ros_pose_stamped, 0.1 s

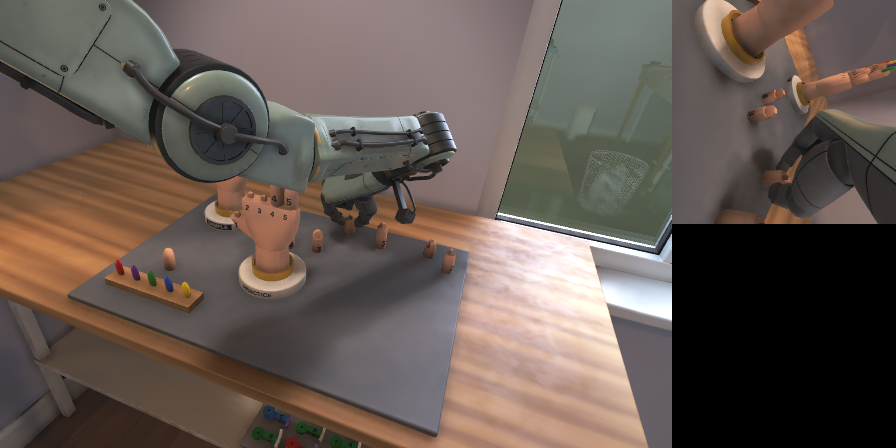R 715 -159 801, 49 8 -87, -16 99 -1, 6, tips 20 37 148, 22 71 150, 8 53 85, -13 49 76. Base. Camera 63 -391 1206, 79 32 -52, 40 -91 6
pose: {position: {x: 0.7150, y: -0.1590, z: 0.8009}, orientation: {x: -0.080, y: 0.963, z: 0.018, w: 0.256}}
gripper: {position: 0.0055}
thumb: {thumb_x: 0.0198, thumb_y: 0.0374, thumb_z: 0.1483}
index: {index_x: 0.0222, index_y: 0.0712, index_z: 0.1502}
middle: {middle_x: 0.0083, middle_y: 0.0528, middle_z: 0.0855}
ring: {ring_x: -0.0135, ring_y: 0.0486, ring_z: 0.0760}
base: {forward: 0.0000, left: 0.0000, turn_left: 0.000}

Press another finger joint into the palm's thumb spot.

pose: {position: {x: 0.7150, y: -0.1580, z: 0.8138}, orientation: {x: -0.080, y: 0.963, z: 0.018, w: 0.256}}
gripper: {position: 0.0000}
thumb: {thumb_x: 0.0216, thumb_y: 0.0541, thumb_z: 0.1436}
index: {index_x: 0.0247, index_y: 0.0542, index_z: 0.1442}
middle: {middle_x: 0.0083, middle_y: 0.0528, middle_z: 0.0815}
ring: {ring_x: -0.0135, ring_y: 0.0486, ring_z: 0.0730}
base: {forward: 0.0001, left: 0.0000, turn_left: 0.000}
